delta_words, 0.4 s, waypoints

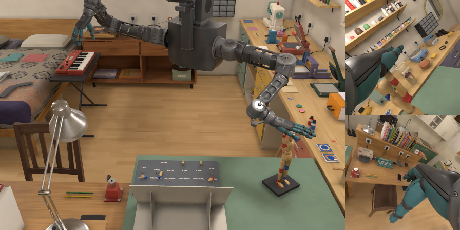R -482 576 1740, 0 100 0, -52 0 -85, 96, tips 15 -12 123, 21 106 124, 4 106 125, -13 107 122. L 541 876 1189, 43 88 -19, -76 47 46, 29, tips 56 -104 74, 27 -143 96, 4 -153 102, -17 -145 98. Base. Camera 1186, 0 52 85, 100 0 0

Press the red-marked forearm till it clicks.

R right 0 tipaway 0t500500500i500500500 L left 4 down 16 tipaway 1 close 1t500500500i500500500m500500500r500501501 B500500500
